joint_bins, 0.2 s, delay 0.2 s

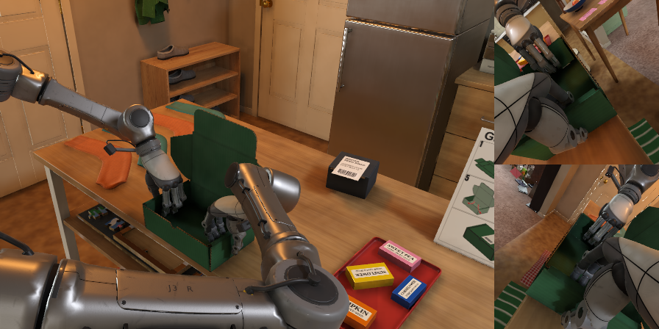R joints 57 48 -60 96 101 -54 -44, 633 -102 41, 0 11 -99, 1 99 11, 47, tips 13 15 134, 25 78 135, 6 78 135, -11 75 132. L joints 76 48 -99 74 -40 43 100, 636 108 31, 0 0 -100, 3 100 0, 7, tips 17 -41 133, 25 -63 136, 7 -65 134, -12 -63 132. Torso joints 739. Base. Camera 65 -634 700, 67 55 -50, 65 -76 3

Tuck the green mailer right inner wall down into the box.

130 128 124 129 122 126 133 80 128 130 128 128 126 128 128 126 128 128 128 128 128 128 128 128 128 128 128 0 128 128 128 128 128 128 128 128 128 128 128 128 128 128 128 128
